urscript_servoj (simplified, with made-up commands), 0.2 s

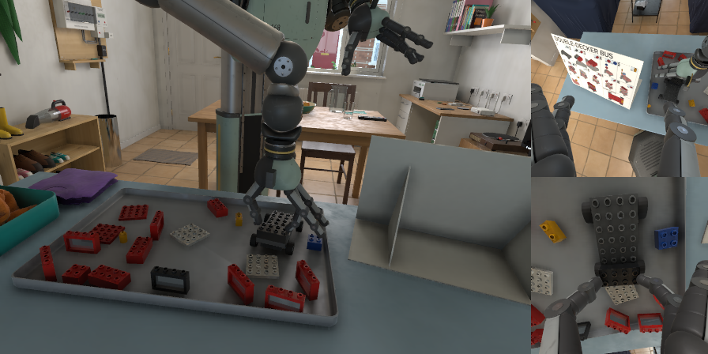R joints 86 45 -114 92 -63 -4 98, 522 -293 74, 0 0 -100, 78 63 0, 50, tips 0 -35 145, 23 102 130, 0 33 147, -23 102 130. L joints 131 13 -109 129 -65 -14 -99, 496 -16 393, 62 -17 -77, -50 -84 -22, 126, tips 0 76 145, 23 -103 129, 0 -74 147, -23 -103 129. Torso joints 790. Base. Camera 984 -638 410, -76 52 -38, 54 84 6
right: servoj([1.5059, 0.7890, -1.9942, 1.6096, -1.1020, -0.0658, 1.7025])
right: rq_move(154)
right: set_thumb([0.000, -0.035, 0.145])
right: set_index([0.023, 0.102, 0.130])
right: set_middle([0.000, 0.033, 0.147])
right: set_ring([-0.023, 0.102, 0.130])
left: servoj([2.2871, 0.2291, -1.8963, 2.2537, -1.1356, -0.2406, -1.7357])
left: rq_move(0)
left: set_thumb([0.000, 0.076, 0.145])
left: set_index([0.023, -0.103, 0.129])
left: set_middle([0.000, -0.074, 0.147])
left: set_ring([-0.023, -0.103, 0.129])
set_torso([0.790])
set_base([0.000, 0.000, 0.0000])

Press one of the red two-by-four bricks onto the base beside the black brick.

right: servoj([1.5091, 0.7964, -1.9931, 1.6212, -1.1053, -0.0683, 1.7056])
right: rq_move(152)
right: set_thumb([0.000, -0.036, 0.145])
right: set_middle([0.000, 0.034, 0.147])
left: set_index([0.023, -0.102, 0.129])
left: set_ring([-0.023, -0.102, 0.129])
